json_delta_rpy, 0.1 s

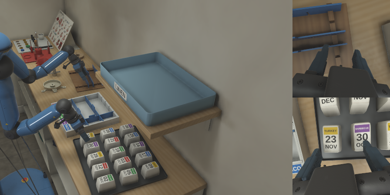R 397 -349 110, 39 0 -92, -1 -100 0, 94. L 635 273 99, 39 -18 -90, -43 -90 -1, 55. Base. Camera 21 -1544 1141, 45 71 -54, 86 -51 6

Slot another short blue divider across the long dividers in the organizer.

{"left": {"position": {"x": 6.2, "y": 23.0, "z": -0.4}, "rotation": {"roll": -0.1, "pitch": 0.1, "yaw": 3.5}}}
